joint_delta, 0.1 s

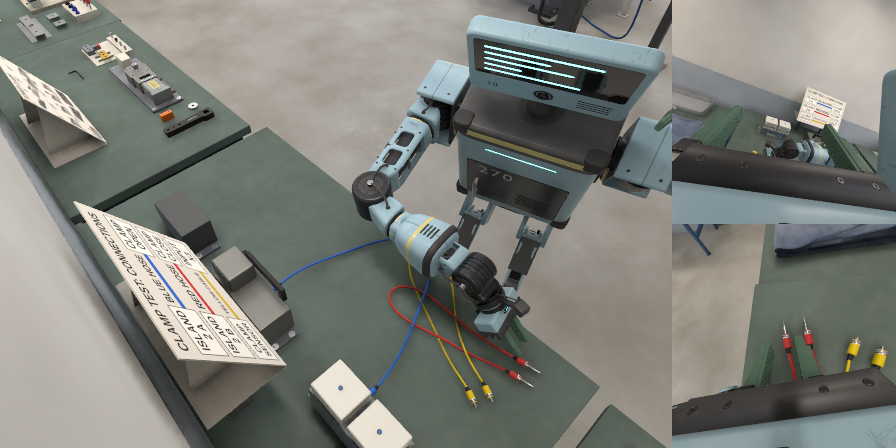R joints 104 9 -86 86 85 -50 -10, 499 158 73, 6 67 -74, 100 -9 0, 31. L joints 73 99 33 142 -77 63 61, 284 262 523, 93 -37 -7, -36 -92 17, 110. Torso joints 415. Base. Camera 1072 82 1025, -53 -37 -76, -53 85 -4

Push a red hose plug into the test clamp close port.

R496494497493494504502500 B500500500
